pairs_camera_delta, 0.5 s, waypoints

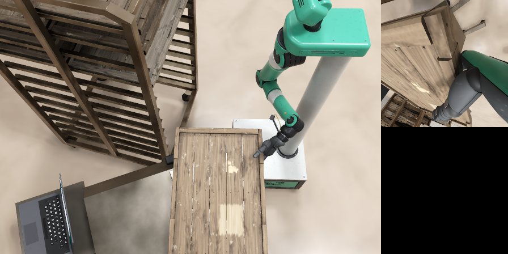R 312 164 1809, -73 56 -39, -7 51 86, 95, tips 21 1 153, 30 115 155, 6 116 155. Camera 2758, -4 -43 -90

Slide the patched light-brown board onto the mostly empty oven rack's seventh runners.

position x=-4 y=+3 z=-2 rotation rx=+0.0 ry=+0.3 rz=-0.1 grip=-3 thumb thumb_x=+0 thumb_y=-1 thumb_z=+0 index index_x=+0 index_y=-4 index_z=+0 middle middle_x=+0 middle_y=-5 middle_z=+0
